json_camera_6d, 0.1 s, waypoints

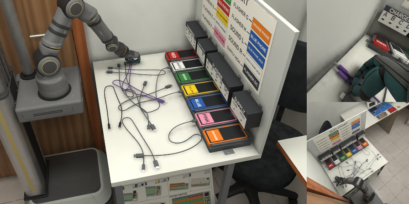R -106 -210 1733, -5 51 86, 98 -14 13, 0, tips 16 29 88, 16 43 91, 5 37 63. Base. Camera 1760, -1 -76 -65
{"arm": {"position": [-0.106, -0.210, 1.733], "rotation": [-0.185, -0.848, 0.496, 0.982, -0.136, 0.134], "gripper": 0.000, "thumb": [0.016, 0.029, 0.088], "index": [0.016, 0.043, 0.091], "middle": [0.005, 0.037, 0.063]}, "base": [0.000, 0.000, 0.000]}

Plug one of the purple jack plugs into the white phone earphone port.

{"arm": {"position": [-0.108, -0.208, 1.733], "rotation": [-0.193, -0.846, 0.497, 0.980, -0.140, 0.142], "gripper": 0.002, "thumb": [0.015, 0.025, 0.090], "index": [0.016, 0.041, 0.091], "middle": [0.005, 0.037, 0.062]}, "base": [0.000, 0.000, 0.000]}
